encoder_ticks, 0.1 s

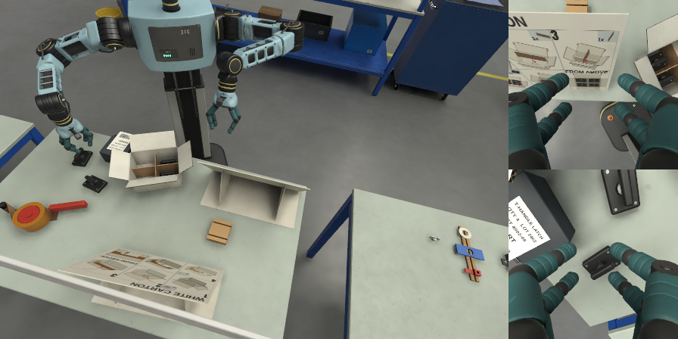R joints -41 63 36 118 -112 92 -113, 319 -457 963, 0 1 -100, 56 -83 0, 34, tips 19 -25 131, 19 25 131, -19 25 131, -19 -25 131. L joints 106 48 -97 117 -96 70 -48, 493 106 1137, 38 -20 -91, -47 -88 0, 49, tips 19 33 131, 19 -33 131, -19 -33 131, -19 33 131. Torso joints 795. Base. Camera 1167 -11 1835, -54 21 -81, 26 96 8
1577,2761,2456,3395,778,3092,761,34,19,-25,131,19,25,131,-19,25,131,-19,-25,131,3251,2597,941,3374,961,2847,1504,49,19,33,131,19,-33,131,-19,-33,131,-19,33,131,795,0,0,2048

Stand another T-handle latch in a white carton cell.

1577,2761,2456,3396,778,3092,762,34,19,-25,131,19,26,131,-19,25,131,-19,-25,131,3251,2597,940,3373,961,2847,1503,50,19,33,130,19,-33,131,-19,-33,131,-19,33,131,795,-9,-40,2113
